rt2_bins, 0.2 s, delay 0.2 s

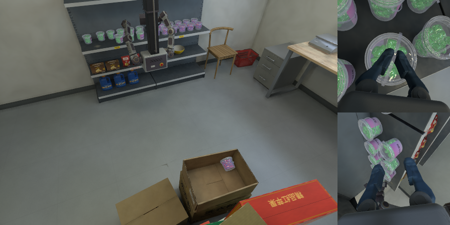R 387 -189 1096, 62 36 -70, -61 -34 -71, 34. L 547 165 997, 60 -35 -72, -51 -86 0, 0. Base. Camera -1930 584 1944, 64 -26 -72, -37 -93 0

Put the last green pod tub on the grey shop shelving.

0 128 128 128 128 128 128 135 128 128 128 128 128 128 99 128 128 128
